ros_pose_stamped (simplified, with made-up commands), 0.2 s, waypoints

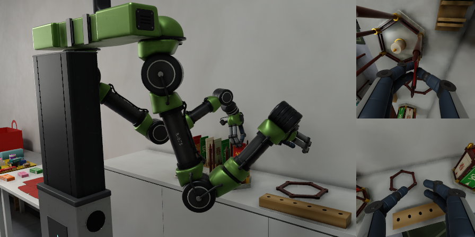R 501 -453 235, 81 -12 -58, -15 -99 0, 32, tips 0 -25 145, 12 24 147, -12 24 147. L 680 -95 165, -10 -24 -97, 99 -5 -10, 0, tips 0 7 144, 12 -8 146, -12 -8 146. Base. Camera -615 -943 509, 72 68 -14, 69 -73 -3
right_pose: {position: {x: 0.5014, y: -0.4532, z: 0.2351}, orientation: {x: 0.885, y: -0.066, z: 0.459, w: 0.034}}
right_gripper: {position: 0.0317}
right_thumb: {thumb_x: 0.0000, thumb_y: -0.0247, thumb_z: 0.1455}
right_index: {index_x: 0.0115, index_y: 0.0240, index_z: 0.1466}
right_middle: {middle_x: -0.0115, middle_y: 0.0241, middle_z: 0.1467}
left_pose: {position: {x: 0.6802, y: -0.0947, z: 0.1650}, orientation: {x: 0.713, y: 0.689, z: -0.121, w: 0.050}}
left_gripper: {position: 0.0000}
left_thumb: {thumb_x: 0.0000, thumb_y: 0.0074, thumb_z: 0.1444}
left_index: {index_x: 0.0115, index_y: -0.0081, index_z: 0.1460}
left_middle: {middle_x: -0.0115, middle_y: -0.0081, middle_z: 0.1459}
base: {forward: 0.0000, left: 0.0000, turn_left: 0.000}

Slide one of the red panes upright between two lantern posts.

right_pose: {position: {x: 0.5010, y: -0.4531, z: 0.2353}, orientation: {x: 0.885, y: -0.066, z: 0.459, w: 0.035}}
right_gripper: {position: 0.0319}
right_thumb: {thumb_x: 0.0000, thumb_y: -0.0242, thumb_z: 0.1454}
right_index: {index_x: 0.0115, index_y: 0.0241, index_z: 0.1465}
right_middle: {middle_x: -0.0115, middle_y: 0.0243, middle_z: 0.1466}
left_pose: {position: {x: 0.6801, y: -0.0944, z: 0.1621}, orientation: {x: 0.713, y: 0.689, z: -0.121, w: 0.051}}
left_gripper: {position: 0.0001}
left_thumb: {thumb_x: 0.0000, thumb_y: -0.0075, thumb_z: 0.1366}
left_index: {index_x: 0.0115, index_y: 0.0048, index_z: 0.1400}
left_middle: {middle_x: -0.0115, middle_y: 0.0049, middle_z: 0.1400}
